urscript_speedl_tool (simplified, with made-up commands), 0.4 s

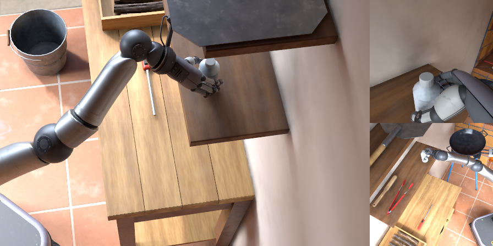R 128 1234 704, 59 68 43, 59 0 -81, 59, tips 13 2 104, 18 74 105, 3 73 105, -10 73 102. Camera 1789, 5 91 42, 100 -6 0

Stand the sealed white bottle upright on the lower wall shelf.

speedl(in_tool([0.002, -0.001, -0.024, 0.00, 0.00, 0.00]), a=5)
rq_move(22)
set_thumb([0.000, -0.018, 0.000])
set_index([0.000, 0.017, 0.003])
set_middle([0.000, 0.026, 0.003])
set_ring([0.000, 0.021, 0.000])
